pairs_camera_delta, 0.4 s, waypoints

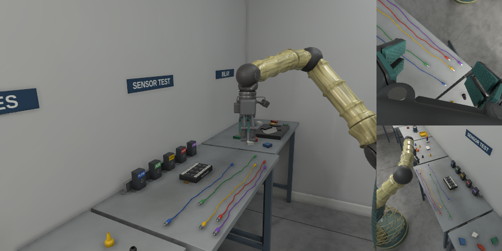R 224 42 996, 3 97 23, -13 23 -96, 112. Base. Camera 590, -4 -97 -23

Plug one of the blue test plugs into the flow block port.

position x=-6 y=+4 z=+2 rotation rx=+0.0 ry=+0.1 rz=-0.4 | base forward=+64 left=+1 turn_left=+2.2
